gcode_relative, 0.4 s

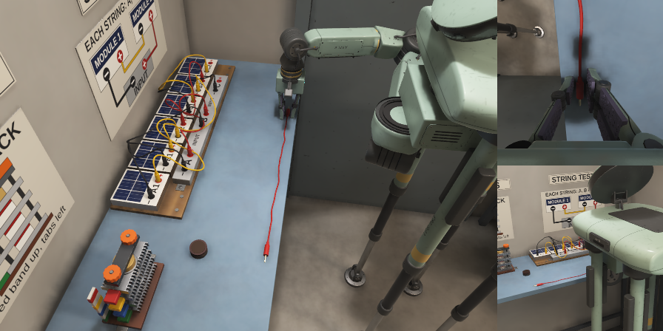R 490 -270 20, 0 0 -100, 100 -5 0, 20. Camera 499 699 806, 8 -67 -74, -99 -12 -1

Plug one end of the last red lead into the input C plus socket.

G91 G1 X0.1 Y-0.2 Z0.5 A0.0 B0.0 C0.0 S8.1
